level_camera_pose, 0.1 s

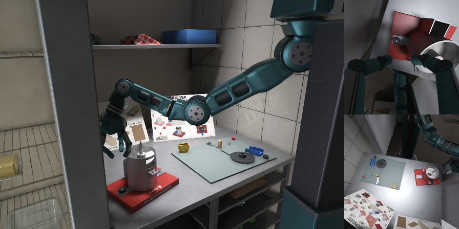R -202 389 797, 11 99 6, 86 -12 49, 40, tips 0 -29 152, 25 14 152, -24 14 152. Base. Camera 601, 0 29 96, 100 1 0
R450597449511599506586488549040t500500500i500500500m500500500 B500500500

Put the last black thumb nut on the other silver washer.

R454593453505600502580495559050t500496500i504502500m496502500
